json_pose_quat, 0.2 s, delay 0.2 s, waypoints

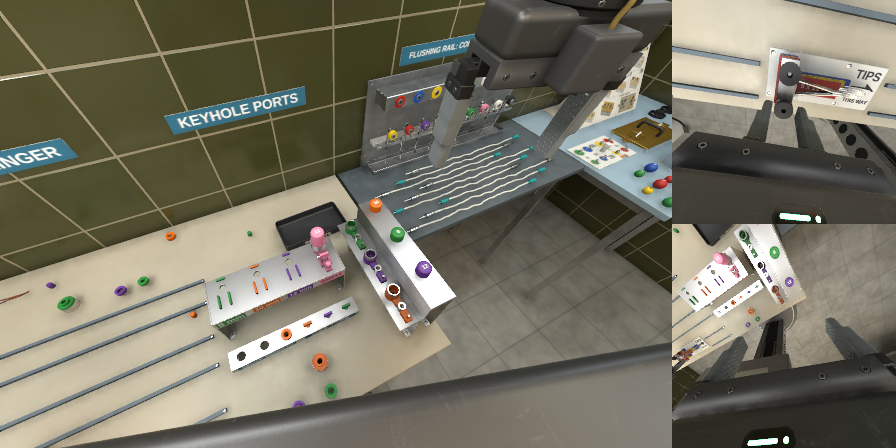R 327 -206 523, 0 0 -100, 0 -100 0, 110. L 39 566 103, -1 0 -100, 22 -97 0, 33. Base. Camera 125 -10 690, 61 -9 -79, -14 -99 0
{"right": {"position": [0.327, -0.206, 0.523], "rotation": [0.001, -1.000, 0.000, -0.001], "gripper": 0.110}, "left": {"position": [0.039, 0.566, 0.103], "rotation": [0.001, -0.994, -0.113, 0.003], "gripper": 0.033}, "base": [0.000, 0.000, 0.000]}

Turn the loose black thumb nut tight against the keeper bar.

{"left": {"rotation": [-0.001, -0.852, -0.523, 0.003]}}
